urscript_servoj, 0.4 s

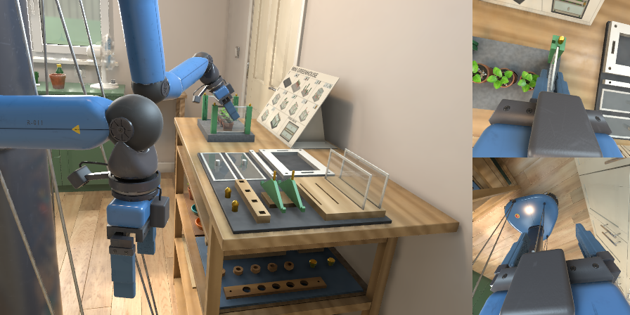R joints 7 -34 131 0 -96 -7, 225 -235 45, 0 0 -100, 0 -100 0, 94. L joints 72 6 99 29 -84 -53, 322 626 98, 55 17 -81, 29 -96 0, 18. Torso joints 831. Base. Camera 374 -694 393, -2 94 -33, 100 5 8
servoj([0.1294, -0.5984, 2.2802, -0.0006, -1.6811, -0.1297]) # right
rq_move(0) # right
servoj([1.2629, 0.1035, 1.7285, 0.4992, -1.4593, -0.9253]) # left
rq_move(205) # left
set_torso([0.831])
set_base([0.000, 0.000, 0.0000])

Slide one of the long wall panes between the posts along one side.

servoj([0.1305, -0.5987, 2.2802, -0.0004, -1.6808, -0.1308]) # right
servoj([1.2766, 0.1030, 1.8008, 0.5016, -1.5283, -0.9025]) # left
set_base([0.000, 0.000, 0.0001])
